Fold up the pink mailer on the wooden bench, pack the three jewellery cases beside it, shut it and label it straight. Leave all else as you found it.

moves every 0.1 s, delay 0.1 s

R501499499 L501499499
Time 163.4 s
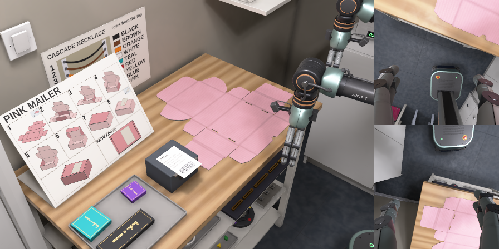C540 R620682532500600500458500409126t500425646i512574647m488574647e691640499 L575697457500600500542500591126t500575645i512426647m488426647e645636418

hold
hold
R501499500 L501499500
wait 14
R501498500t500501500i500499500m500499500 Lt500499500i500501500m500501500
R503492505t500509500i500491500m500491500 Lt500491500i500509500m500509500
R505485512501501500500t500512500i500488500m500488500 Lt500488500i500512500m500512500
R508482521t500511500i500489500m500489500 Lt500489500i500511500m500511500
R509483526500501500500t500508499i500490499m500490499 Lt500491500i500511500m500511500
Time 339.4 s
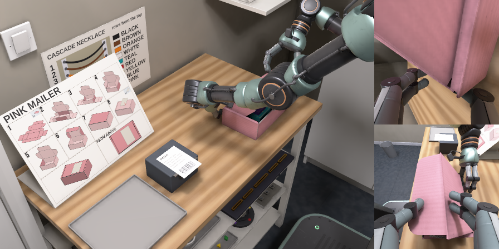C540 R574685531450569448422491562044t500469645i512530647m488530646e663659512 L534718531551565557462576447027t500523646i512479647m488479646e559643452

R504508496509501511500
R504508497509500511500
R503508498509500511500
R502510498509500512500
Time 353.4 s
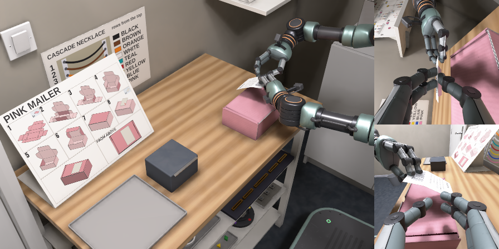C540 R568696547439535429424500565014t500484646i512514647m488515647e665654543 L566690525484525596528594480000t500508647i512495646m488495645e638657424

hold
R494500495
hold
hold
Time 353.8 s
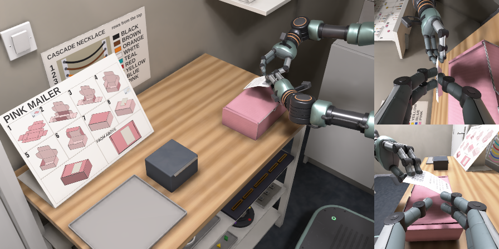C540 R570697547440536428423500564014t500484646i512514647m488515647e668654545 L568691525483525595529594481000t500508647i512495646m488495645e642657426

hold
hold
hold
hold
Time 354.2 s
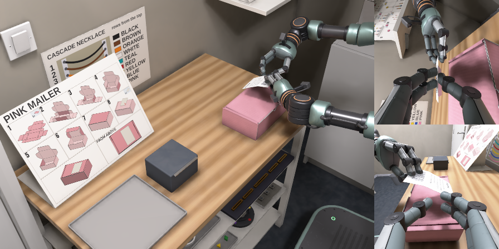C540 R571696548440536428423500564014t500484646i512514647m488515647e668654545 L569690525483525595528594481000t500508647i512495646m488495645e643657426

hold
hold
R501500499501500501500 L501501499499500501500
R501501498 L501503499497500502500
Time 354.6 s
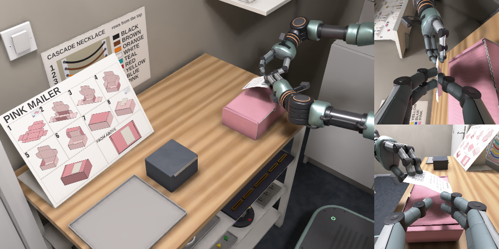C540 R571697548440536428423500564014t500484646i512514647m488515647e668654545 L569690525483525595529594481000t500508647i512495646m488495645e643657426

R500501498501500502500 L500506498495501502500
R499501498502500502500 L499508497495501502500
R498501498502501502500 L499511498496501501500
R498501498502501502500 L501513498
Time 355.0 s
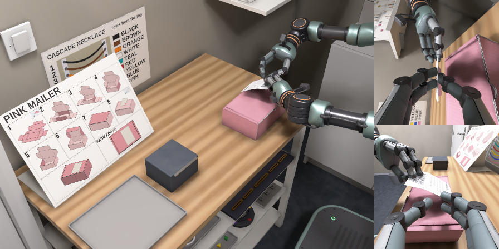C540 R570697547439536429423496564014t500484646i512514647m488515647e668654544 L569694525483530594526593474000t500508647i512495646m488495645e642657426

R499502498502500502500 L504512497498500499500
R500502498 L505510496497500497500
R500501498501500502500 L505508497496500495500
R499501498502501502500 L503507497495500494500
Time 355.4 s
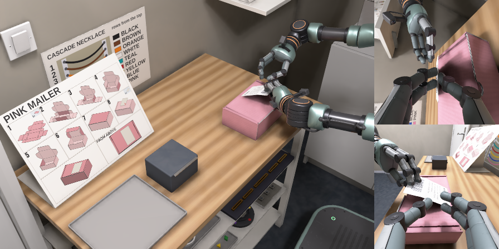C540 R570699547438536430424493564014t500484646i512514647m488515647e668654544 L570699524485535593529591470000t500508647i512495646m488495645e642657426

R499501497502501502500 L502505498493500492500
R498501496502500502500 L501505499491500490500t500488495m500511495
R494503492502500503500 L501505500490500489500
R490505486502500503500 L500505500490500488500
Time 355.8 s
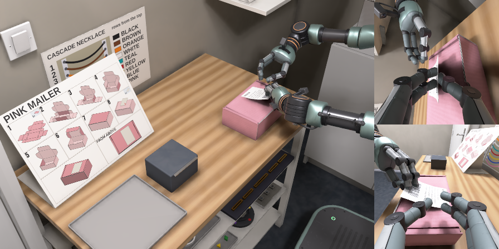C540 R569699546437536431424489564014t500484646i512514647m488515647e668655542 L570702523489545589538584462000t500508647i512495646m488495645e641657427

R488506483502500502500 L498504500491500489500
R487506482502500502500 L498504500491500490500
R488506484 L499502501492500491500
R490506487 L499501501495500494500
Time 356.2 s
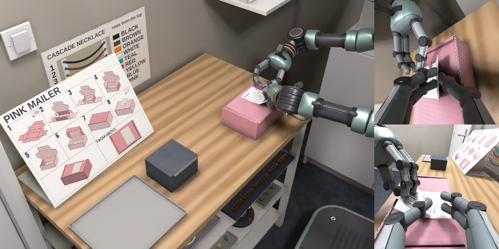C540 R563702539435535432425485564014t500484646i512514647m488515647e664654539 L570705523497558581551571451000t500508647i512495646m488496645e636658431

R494506492 L500500500497500497500
R497506495
R500506497
R500506499
